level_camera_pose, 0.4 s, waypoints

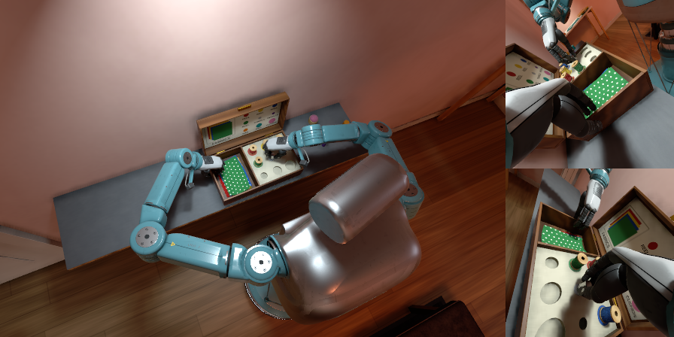R 175 1040 490, 0 100 0, -97 0 26, 10, tips 16 33 125, 21 57 126, 4 58 125. L -59 1070 419, 0 100 0, -91 0 -42, 23, tips 15 -28 124, 21 -66 126, 4 -66 126. Base. Camera 1136, 8 92 38, 100 -9 0
R544760373500600500403500526010t500500500i500500500m500500500 L485768355500600500409500458023t500500500i500500500m500500500 B500500500

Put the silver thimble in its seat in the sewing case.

R544761373500600500403500526000t500509497i499494498m500497498 Lt500501500
